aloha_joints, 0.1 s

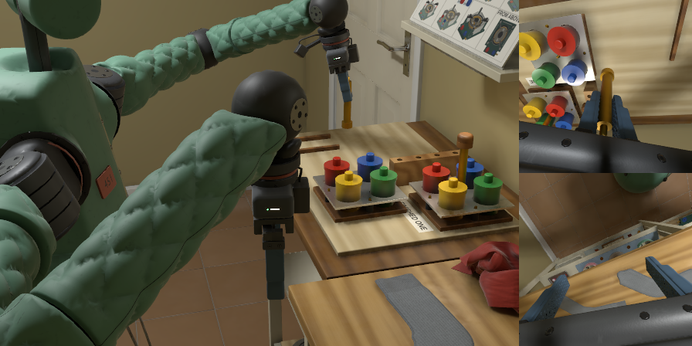R joints 114 86 -84 136 -67 109 -127, 448 -424 1124, 0 0 -100, 0 100 0, 110. L joints 76 71 -56 123 89 -100 41, 646 391 1068, 22 -4 -98, 15 99 -1, 17. Torso joints 581. Base. Camera 436 -1180 1603, 0 91 -42, 100 -1 -4
[1.326, 1.237, -0.977, 2.140, 1.548, -1.746, 0.716, 0.16, 1.982, 1.506, -1.474, 2.374, -1.177, 1.894, -2.208, 1.00, 0.581, 0.000, 0.000, 0.000]

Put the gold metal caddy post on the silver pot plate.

[1.335, 1.144, -1.000, 2.166, 1.521, -1.765, 0.822, 0.08, 1.983, 1.506, -1.473, 2.373, -1.175, 1.895, -2.208, 1.00, 0.580, 0.000, 0.000, 0.000]
